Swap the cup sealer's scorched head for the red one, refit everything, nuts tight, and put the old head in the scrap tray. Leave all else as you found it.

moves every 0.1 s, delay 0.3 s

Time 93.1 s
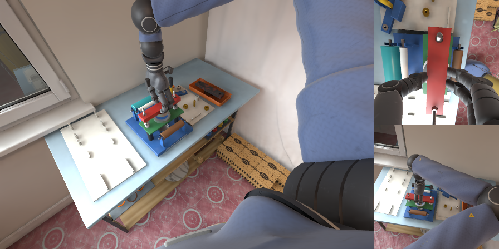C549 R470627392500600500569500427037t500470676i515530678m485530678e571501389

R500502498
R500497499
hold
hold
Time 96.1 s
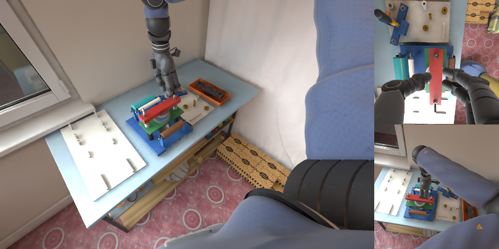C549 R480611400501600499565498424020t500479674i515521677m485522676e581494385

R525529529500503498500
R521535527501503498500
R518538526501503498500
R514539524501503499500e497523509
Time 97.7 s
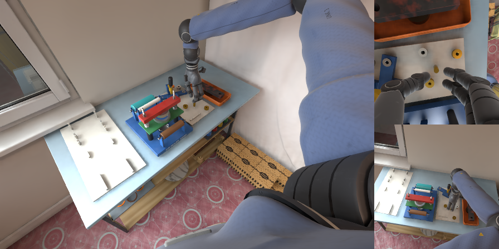C549 R510656440507600496553493416028t500474676i515525678m485524678e588523392

R498506499t500504499i500496499m500497499
R499512499t500501500i500498500m500499500
R499515500t500505499i500495499m500495499
R500514499t500499500i500501500m500500501
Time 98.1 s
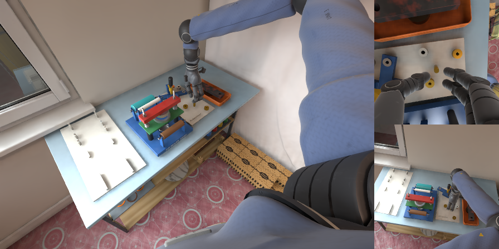C549 R509656440507600497553493416028t500474676i515525678m485524678e588524392

R500509498t500499500i500501500m500501500
R500503498t500498501
Rm500501500
hold
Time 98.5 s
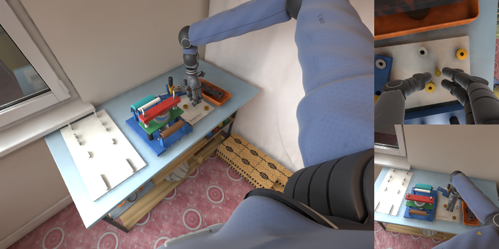C549 R509663440507600496553493416021t500478676i515521678m485521678e586527393

hold
Rt500505500i500496500m500495500
hold
Rt500505500i500496500m500495500
Rt500505500i500496500m500495500
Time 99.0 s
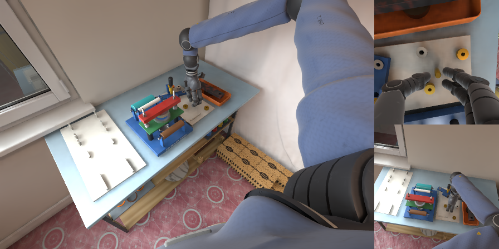C549 R509665440507600497553493416025t500476677i515523678m485523678e586528393

Rt500505500i500496500m500495500
Rt500505500i500496500m500495500
Rt500505500i500496500m500495500
Rt500501500i500501500m500495500
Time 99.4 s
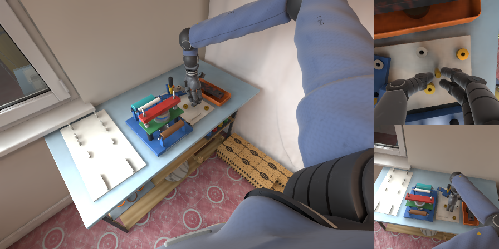C549 R509665440507600497553493416012t500483677i515518678m485517678e586528393

Rt500499500i500501500m500495500
Rt500501500i500499500m500498500
Rt500505498i500496499m500499499
Rt500506498i500495499m500499499
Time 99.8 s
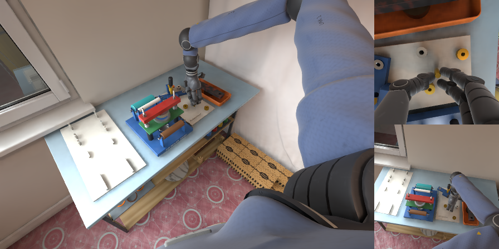C549 R509664440507600497553493416006t500486677i515516678m485512678e586528393

hold
hold
R500493499t500503499i500495498
R499486499
